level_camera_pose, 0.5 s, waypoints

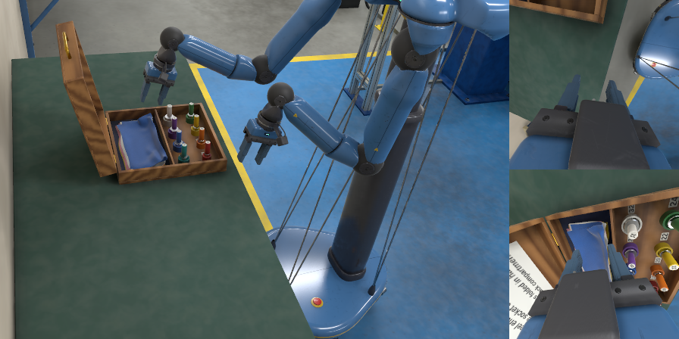R -226 1032 1555, -28 96 -9, 91 29 29, 50. L 103 1032 1288, -28 96 -9, 91 30 29, 50. Base. Camera 1162, 7 64 77, 99 -11 0
R443758639472596491591529529050 L526758572472596491591530529050 B500500500

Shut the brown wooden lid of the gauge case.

R440758640 B487510500
